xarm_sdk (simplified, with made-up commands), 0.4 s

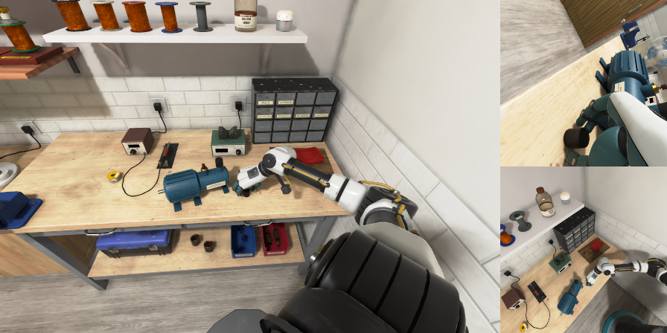R 435 -443 840, 30 -13 -94, 47 88 2, 35, tips 15 21 124, 24 72 126, 6 70 125, -10 42 57, -22 41 51. Base. Head -46 42. Camera 63 -66 1465, 50 -53 -68, -72 -70 2
arm.set_servo_cartesian([435.3, -443.2, 839.5, 178.6, 19.2, 151.6])
arm.set_gripper_position(310)
arm.move_thumb(14.8, 21.5, 124.0)
arm.move_index(23.7, 72.5, 125.9)
arm.move_middle(6.1, 70.4, 125.5)
arm.move_ring(-9.9, 42.1, 56.7)
arm.move_little(-22.2, 40.9, 51.4)
base.move(0.0, 0.0, 0.0)
head.move(-45.8, 41.7)

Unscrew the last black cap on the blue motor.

arm.set_servo_cartesian([434.8, -443.8, 849.9, 179.0, 19.0, 150.3])
arm.set_gripper_position(321)
arm.move_thumb(14.9, 21.2, 125.0)
arm.move_index(23.7, 72.6, 125.8)
arm.move_middle(6.1, 72.2, 125.5)
arm.move_ring(-9.8, 39.0, 63.6)
arm.move_little(-21.3, 39.6, 58.4)
